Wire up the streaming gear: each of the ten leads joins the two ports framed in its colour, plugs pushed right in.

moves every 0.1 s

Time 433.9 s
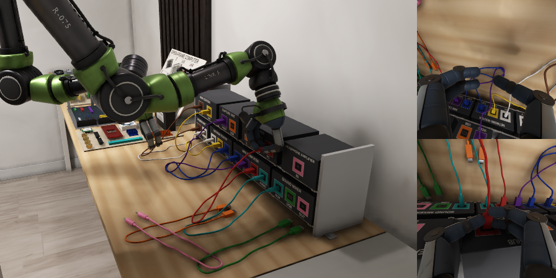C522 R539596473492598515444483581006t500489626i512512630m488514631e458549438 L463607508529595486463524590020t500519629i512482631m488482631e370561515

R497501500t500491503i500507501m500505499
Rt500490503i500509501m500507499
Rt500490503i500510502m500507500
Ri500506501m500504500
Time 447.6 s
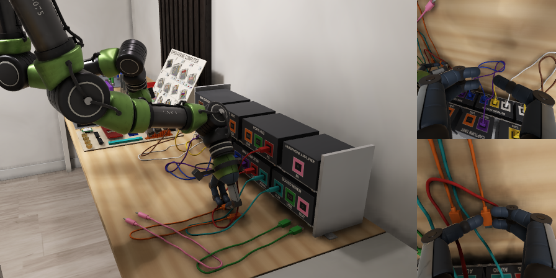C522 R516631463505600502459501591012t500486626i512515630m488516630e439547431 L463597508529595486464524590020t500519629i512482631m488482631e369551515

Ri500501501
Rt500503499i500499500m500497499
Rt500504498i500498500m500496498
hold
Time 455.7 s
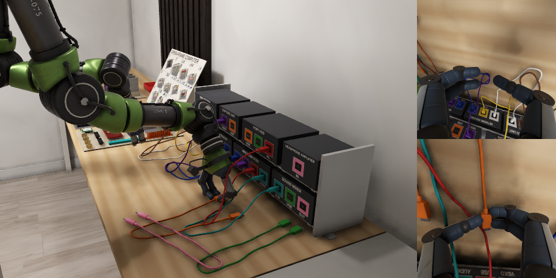C522 R511632473504600503437500578010t500486627i512513630m488513630e436548431 L450606514529595486464524590020t500519629i512482631m488482631e355550517

hold
hold
R498494500
R496488501
R487482507501501500500t500510495i500491495m500491495
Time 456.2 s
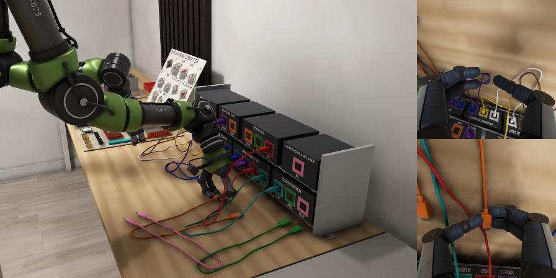C522 R510630474504600503437500578010t500486627i512513630m488513630e435548431 L451606514529595486464524590020t500519629i512482631m488482631e355550517

R477479514t500507497i500493497m500493497
R473471525502503501500
R475462533502504501500
R480454538503506502500t500509496i500491496m500492496
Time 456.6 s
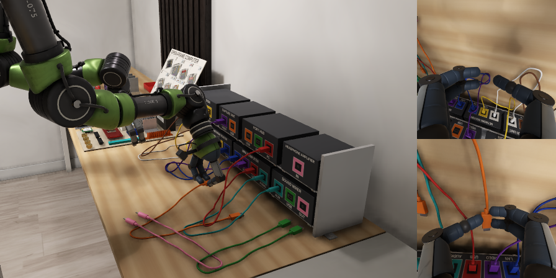C522 R503621481504600505439498579010t500486627i512513631m488513631e431549430 L450606513529595486464524590020t500519629i512482631m488482631e355550517

R485450538504506502500t500510495i500490495m500491495
R489448537504507503500t500511493i500489494m500490494
R491446535505507503500
R495445531505506502500t500511494
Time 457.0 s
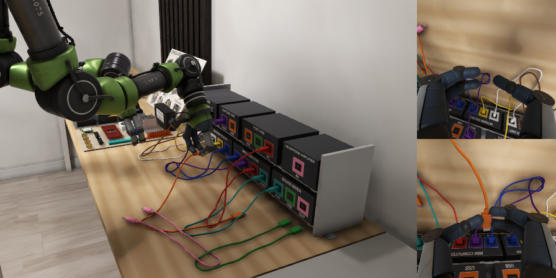C522 R498604494502600509446493584009t500487627i512513631m488513631e433547436 L451606514529595486464524590020t500519629i512482631m488482631e355550517

R501447529505506501500
R513461535504506502500
R524479542504507503500
R528500540503506503500
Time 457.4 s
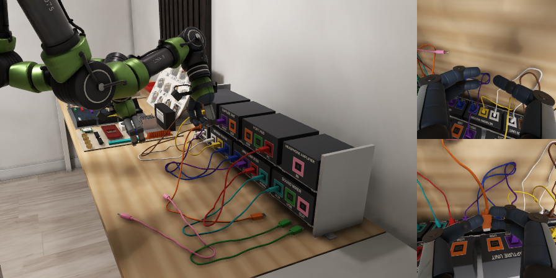C522 R501590506501599514452488587009t500487627i512513631m488513631e440543445 L450606513529595486464524590020t500519629i512482631m488482631e355550517

R526515532t500509495i500490494m500491495
R522520521501502500500t500510495m500490495
R518517513i500489494
R512509506
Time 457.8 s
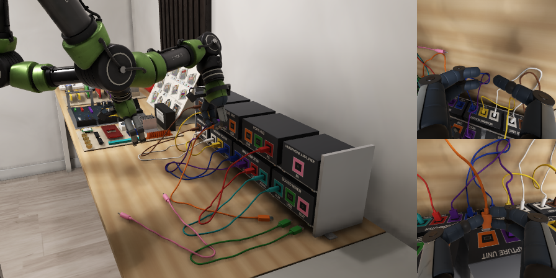C522 R509595515500599516456486589009t500487627i512513631m488513631e448537454 L451607514529595486463524590020t500519629i512482631m488482631e355550517

Rm500490494
R502501500501500500500t500507497i500492495m500492496
R500500500m500493496
hold
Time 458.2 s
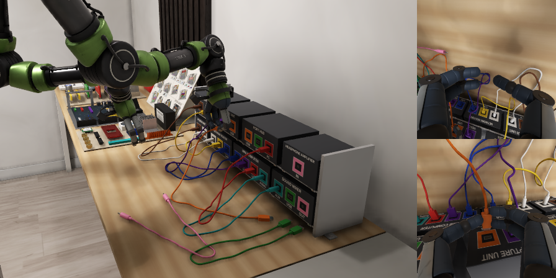C522 R511596516500599516456485588010t500486628i512513631m488513631e449536455 L450606514529595486464524590020t500519629i512482631m488482631e355550517

hold
R502498500500498501500
R505498501500496502500
R508498502500496503500
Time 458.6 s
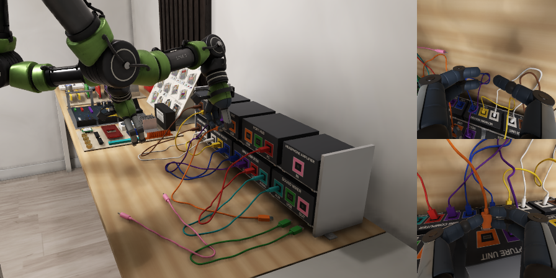C522 R512596516499599516455485588010t500486628i512513631m488513631e450535456 L450606514529595486464524590020t500519629i512482631m488482631e355550517

R509499502500496503500
R508499502
R507499502
R505499502
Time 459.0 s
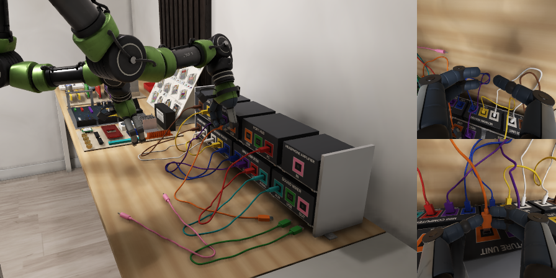C522 R515596518495599516452484586010t500486628i512513631m488513631e453533458 L451607514529595486464524590020t500519629i512482631m488482631e355550517

R505499502
R505499502
R506499502t500508496i500491495
R506499502t500509495i500490494m500492496
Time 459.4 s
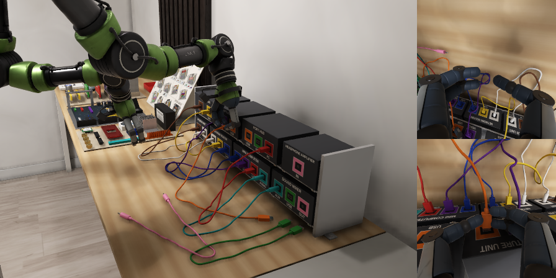C522 R516596518495599516452484586010t500486628i512513631m488513630e454531459 L450606514529595486464524590020t500519629i512482631m488482631e355550517

R507499503t500510494i500489494m500491495
Rt500511494i500489493m500490495
R506499502
hold
hold
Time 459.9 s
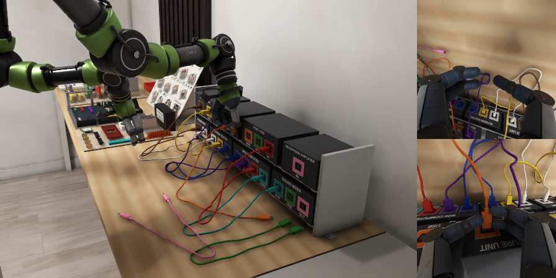C522 R517596518495599516452484586009t500487627i512514631m488513630e455530460 L450606513529595486464524590020t500519629i512482631m488482631e355550517

R506498502
hold
R507498503
R508498503
R509498504
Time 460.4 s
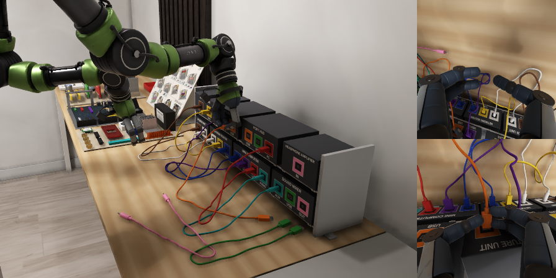C522 R517596519495599516452484586009t500487627i512514631m488513630e456530460 L450606513529595486464524590020t500519629i512482631m488482631e355550517

R510497504
hold
R506498502
hold
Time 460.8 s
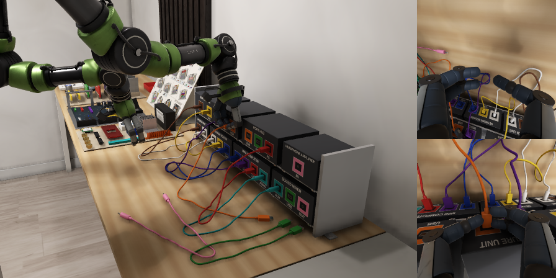C522 R518596519495599516452484586009t500487627i512514631m488513631e456530460 L450606513529595486464524590020t500519629i512482631m488482631e355550517

hold
R507498503t500516489i500484491m500485491
R509498504t500520484i500480488m500481488
R511497505t500521484
R514496506
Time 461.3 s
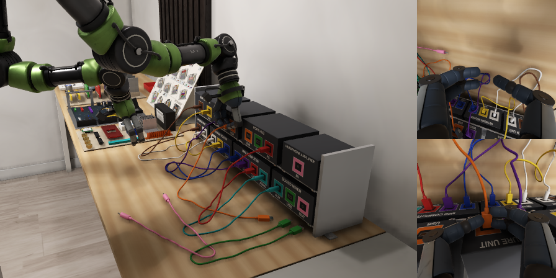C522 R518596519495599516451484586009t500488626i512514630m488513630e457529461 L450606513529595486464524590020t500519629i512482631m488482631e355550517

R516496507t500520485
R517495508
R517495508
hold
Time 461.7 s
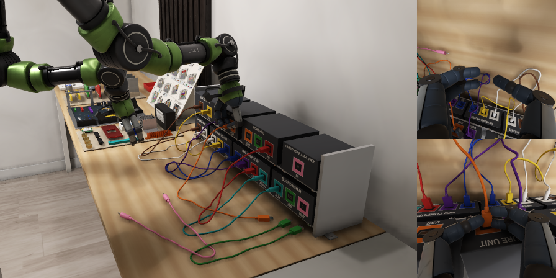C522 R519596519495599516451484586009t500488626i512514631m488513630e458528462 L449606513529595486464524590020t500519629i512482631m488482631e355550517

hold
hold
R506498503
R498500499t500515489i500483490m500485491
R497501498t500506497i500494498m500494498
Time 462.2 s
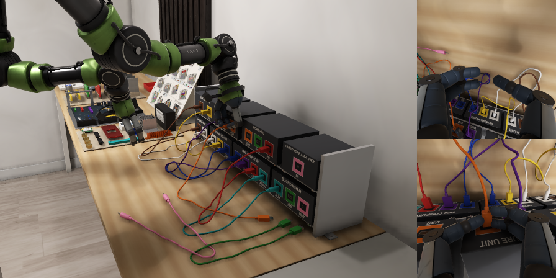C522 R518596519496599516451484586009t500488626i512514631m488513630e456529461 L450606513529595486464524590020t500519629i512482631m488482631e355550517

Rt500499500i500501500m500501500
Rt500498500i500502500m500502500
Rt500497500i500503500m500503500
Rt500496500i500503500m500504500
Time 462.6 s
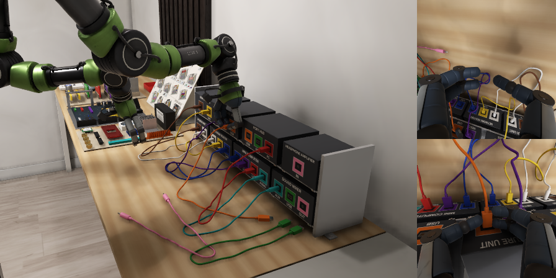C522 R518596519496599516452484586014t500485626i512517632m488516631e456530460 L451607514529595486463524590020t500519629i512482631m488482631e355550517

Ri500503500
hold
R499497498t500501500
R497490494t500500501i500501500m500502500
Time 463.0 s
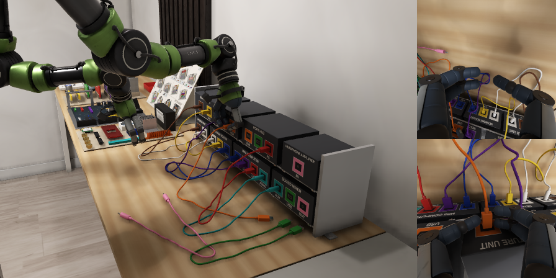C522 R518597519495599516452484586020t500482626i512520632m488518631e456530460 L451606514529595486464524590020t500519629i512482631m488482631e355550517

R495483487t500499502i500501499
R496478472t500497502
R498477457502501499500t500497502i500500499 L500500498t500497500i500503500m500503500
R500478444503501498500 L506501492501503501500t500494497i500505498m500505498
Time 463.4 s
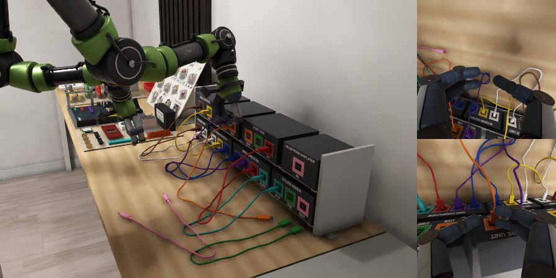C522 R517590511496598517452483586023t500481628i512520631m488520631e452535453 L450607514529595486464524590019t500519629i512482631m488483631e355550517

R501480437503501498500 L515502483501507502500t500497500i500503500m500502500
R502482433503501497500t500499501 L527504473503513503500t500492496i500506497m500506497
R504483432504502497500 L535506465504519505500t500501502i500500501m500500501
R504483433504502497500 L540507460505524506500m500499501
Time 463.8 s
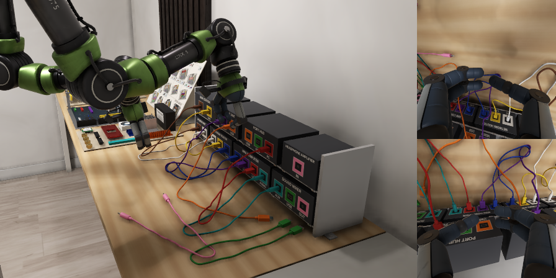C522 R518583489500598521453481586024t500479629i512520631m488520631e445544439 L458608506524596485475521595007t500512627i512488629m488488629e365551516

R504483433504502497500 L542507458506528507500
R503483433504502496500 L542506458508531507500
R502482433504502496500 L542506458509532506500i500499500
R502482433503502496500 L541506457509532505500
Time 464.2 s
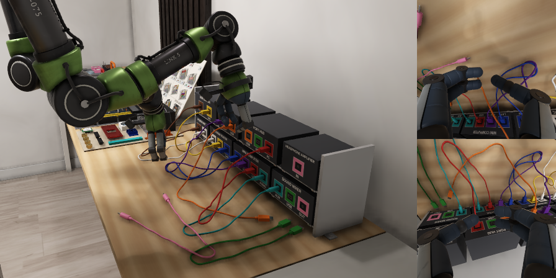C522 R520578466504596527454478586024t500479630i512520631m488520631e438548427 L473611492511599488508511599013t500516630i512486631m488485631e384550510

R502482435503502497500 L541507457509531504500
R503484440502502497500 L539506460508527502500
R503486447502501498500 L536506464506522501500
R502488457501501498500 L529505470505516501500
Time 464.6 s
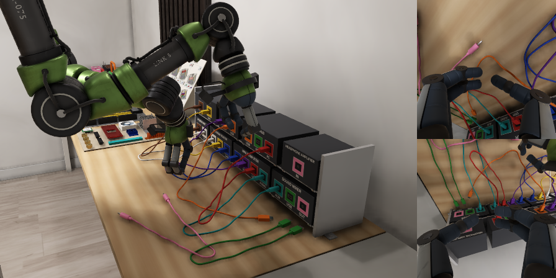C522 R522573447508595530455476586024t500479630i512520631m488520631e434550420 L485613480504600495537503593013t500516630i512485631m488485631e400545501

R500491467 L523503477503512500500
R499494481 L513501486
R499497492
R499498498500500500500
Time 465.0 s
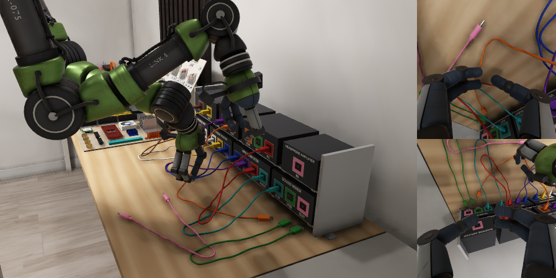C522 R523570436509595531455476586024t500479630i512520631m488520631e433550418 L493614472502600498549500587013t500516630i512485631m488485631e407542496

hold
hold
hold
L497505498500501500500t500499500i500501500m500501500
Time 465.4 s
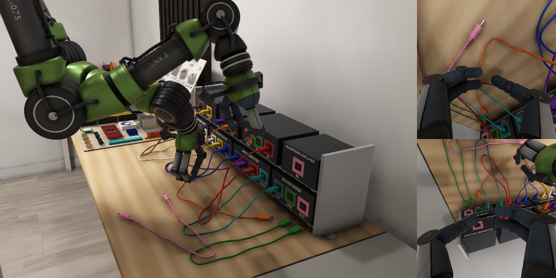C522 R523570436509595531455476586024t500479630i512520631m488520631e433550418 L493614472503600498549500587013t500516630i512485631m488485631e407542496

L494511497500503500500
R498499501 L491520496500507500500
L490526496500510499500
L492530497500510499500
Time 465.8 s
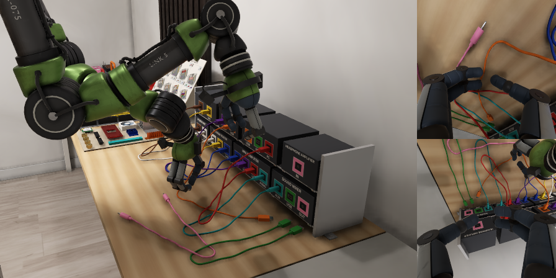C522 R523570436509595531455476586024t500479630i512520631m488520631e433550418 L491620471502600498555500584012t500515630i512486631m488486631e406542496

L495531498500508499500
L498527499500505500500
L499522500
L499515500
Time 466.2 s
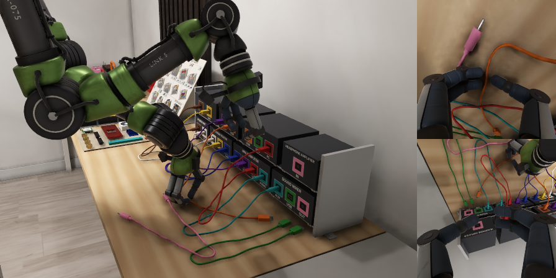C522 R523570436509595531455476586024t500479630i512520631m488520631e433550418 L490631470502600498561500579012t500515630i512486631m488486631e407541495

L499510501
hold
Lt500501501
Lt500502501
Lt500502502
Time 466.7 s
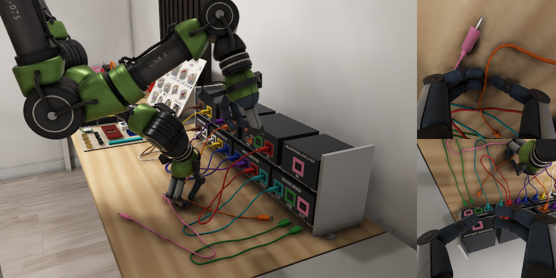C522 R522570436509595531455476586024t500479630i512520631m488520631e433550418 L490632470503600498561500579010t500514628i512486630m488486631e408541494

Lt500503502
hold
Lt500497502i500505500m500505500
L498502500
L497501500t500497501m500505500
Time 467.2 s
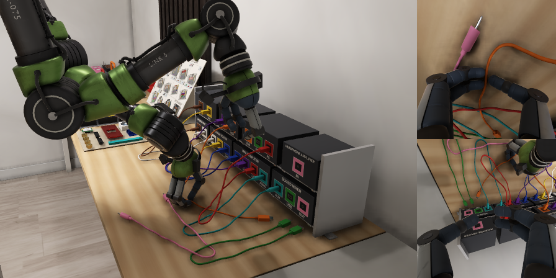C522 R522570436509595531455476586024t500479630i512520631m488520631e433550418 L490632470503600498561500579006t500512629i512489630m488489631e408541494

Lt500496501i500505500m500505500
Lt500496501i500505500m500505500
Li500505500m500505500
Lt500496501i500505500m500506500
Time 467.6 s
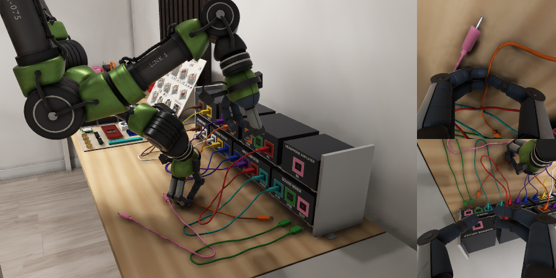C522 R522570436509595531455476586024t500479630i512520631m488520631e433550418 L490632470503600498561500579000t500509630i512493631m488494632e408541495

Lt500501500i500506499m500506499
Li500506499m500506499
L497502501t500496497i500504497m500504497
L498501501t500491496i500505496m500506496
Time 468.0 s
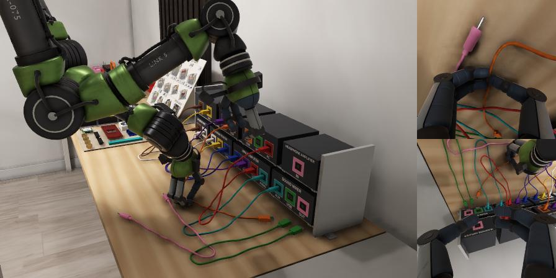C522 R522570436509595531455476586024t500479630i512520631m488520631e433550418 L490632470503600498561500579000t500510629i512496631m488496632e408541494

Lt500488493i500507494m500507494
R499499501 L498501501t500489494i500507495
hold
hold
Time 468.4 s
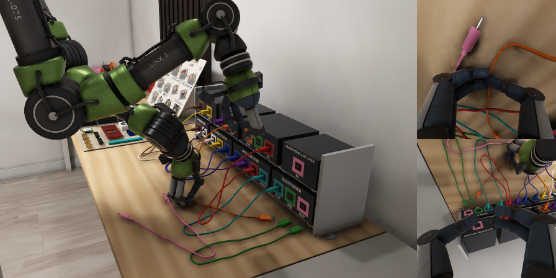C522 R523570436509595531455476586024t500479630i512520631m488520631e433550418 L490632470503600498561500579000t500508628i512496630m488497630e408541495

hold
L495494504
L492488507
L488479511
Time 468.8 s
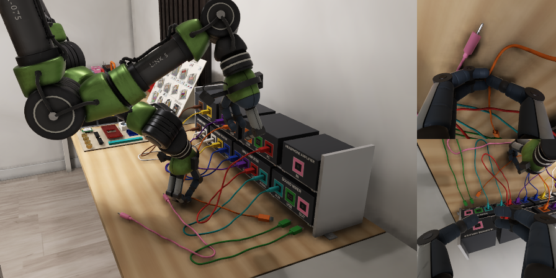C522 R523570436509595531455476586024t500479630i512520631m488520631e433550418 L489630471503600498561500579000t500508628i512496630m488497630e406542496

L484473514
L480468517500499500500
L478467519
L476468521
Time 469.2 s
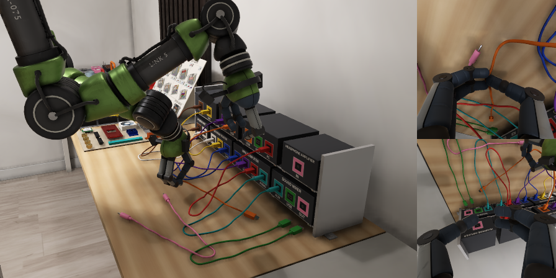C522 R522570436509595531455476586024t500479630i512520631m488520631e433550418 L482619477503600498560500580000t500508628i512496630m488497630e396547502

L474472523
L472479525500499500500
L469486527
L468493529
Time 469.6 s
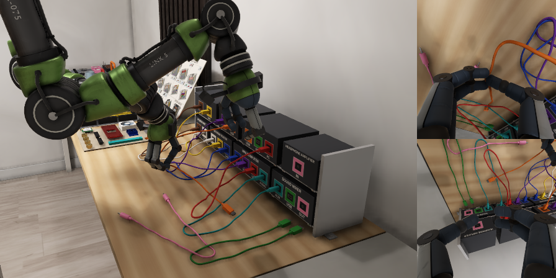C522 R523570436509595531455476586024t500479630i512520631m488520631e433550418 L473612485503600498559500580000t500508628i512496630m488497630e384550508

L467498530
L467502530500499500500
L467505530
L468510530
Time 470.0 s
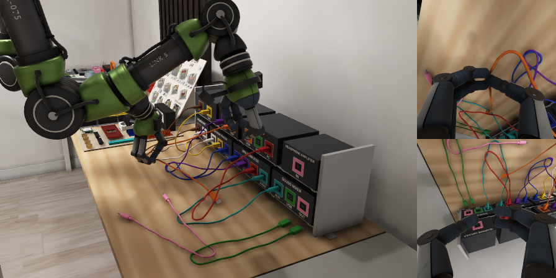C522 R522570436509595531455476586024t500479630i512520631m488520631e433550418 L463613494503600498559500581000t500508628i512496630m488497630e371551514

L470515529
L472521527501499500500
L474524525
L476525522
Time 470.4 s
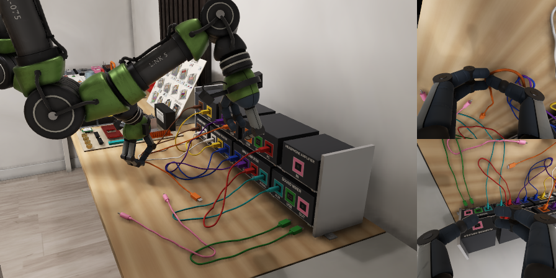C522 R522570437509595531455476586024t500479630i512520631m488520631e433550418 L453619504503600498558500581000t500508628i512496630m488497630e361551518

L479523519
L483519515
L487515511
L491510507
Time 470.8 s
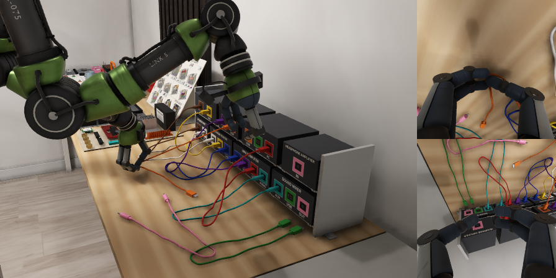C522 R523570437509595531455476586024t500479630i512520631m488520631e433550418 L448626509503600498558499581000t500508628i512496630m488497630e355550519

hold
L493504502
hold
hold
hold
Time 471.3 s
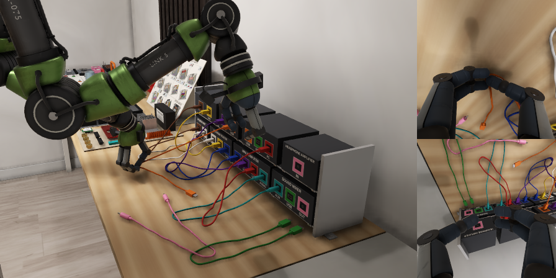C522 R523570436509595531455476586024t500479630i512520631m488520631e433550418 L448627510503600499559499581000t500508628i512496630m488497630e355550519

L499501503
L505500506
L509500508
L510499508
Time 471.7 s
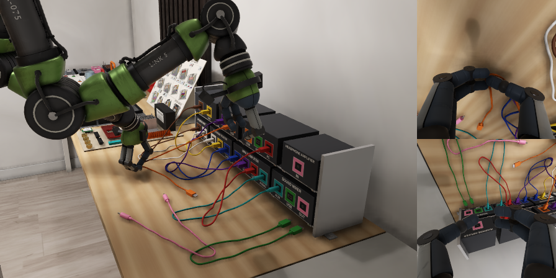C522 R522570437509595531455476586024t500479630i512520631m488520631e433550418 L450627512503600499558500581000t500508628i512496630m488497630e356550518

L509499506
L508499505
hold
hold
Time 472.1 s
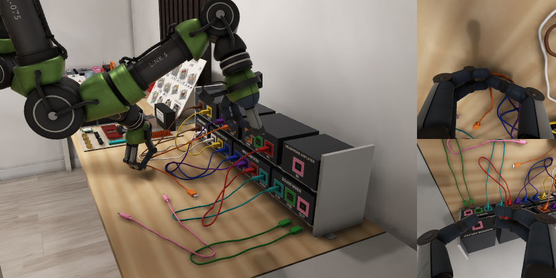C522 R522570437509595531455476586024t500479630i512520631m488520631e433550418 L453627514503600498558500581000t500508628i512496630m488497630e359551517

hold
hold
R494505506500502500500t500498500i500502500m500502500
R489512514501505500500
R482522524501511501500
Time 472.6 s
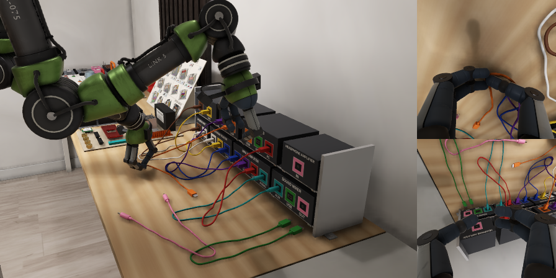C522 R521572438509595531457476587027t500478630i512521631m488521631e432550418 L453627514503600498558500581000t500508628i512496630m488497630e359551517

R477529531502516502500
R473534537502521503500
R471537539503525503500
R471537539504527503500
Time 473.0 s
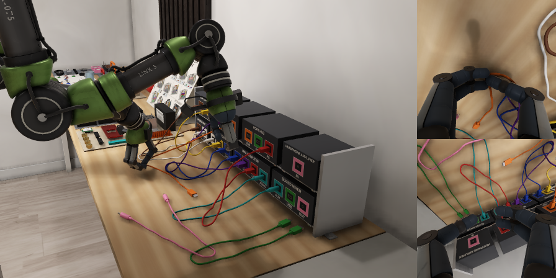C522 R513582450514594531478473594028t500477630i512522631m488522631e425551418 L453627514503600498558500581000t500508628i512496630m488497630e359551517

R471537538505529503500
R472536538506529502500
R471536538507529500500
R471537539507528500500
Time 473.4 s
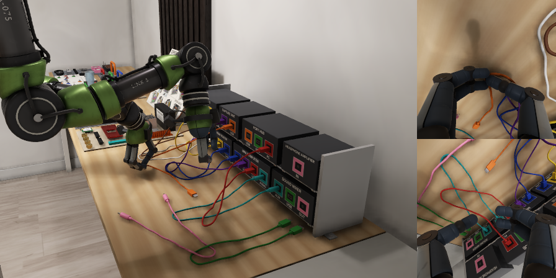C522 R504595464522593530511467594028t500477630i512522631m488522631e421551418 L453627514503600498558500581000t500508628i512496630m488497630e359551517

R471537539506527501500
R473534537504524502500
R476531533502520503500
R481525527502515503500
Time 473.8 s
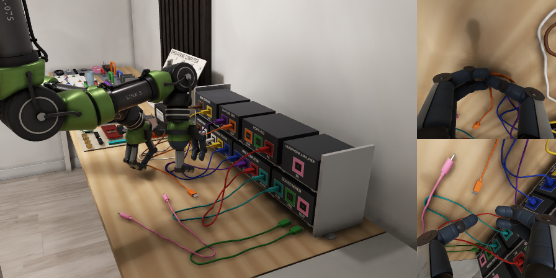C522 R495608476530592527538463585028t500477630i512522631m488522631e421551418 L453627514503600498558500581000t500508628i512496630m488497630e359551517

R485519521502510502500
R490511512
R495505506
hold
